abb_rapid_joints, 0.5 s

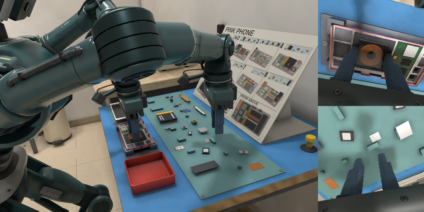R joints 117 37 -123 86 -68 77 -124, 524 -233 53, 1 -1 -100, 28 96 -1, 25. L joints 122 -11 -113 95 -57 62 -88, 318 -121 28, 0 0 -100, 0 100 0, 41. Torso joints 263. Base. Camera 222 -735 376, 26 88 -40, 95 -31 -9
T_ROB_R: MoveAbsJ [116.8,37.4,-122.9,85.5,-67.8,77.0,-124.1], vmax, fine, tool0;
T_ROB_R: g_MoveTo 24.5;
T_ROB_L: MoveAbsJ [121.7,-11.3,-112.6,95.2,-57.5,62.2,-88.3], vmax, fine, tool0;
T_ROB_L: g_MoveTo 41.4;
Set_torso [263.3];
Set_base [0.0,0.0,0.0];

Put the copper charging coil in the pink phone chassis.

T_ROB_L: MoveAbsJ [121.8,-11.6,-112.7,95.0,-57.4,62.3,-88.2], vmax, fine, tool0;
T_ROB_L: g_MoveTo 56.7;
Set_base [-0.2,0.0,0.0];
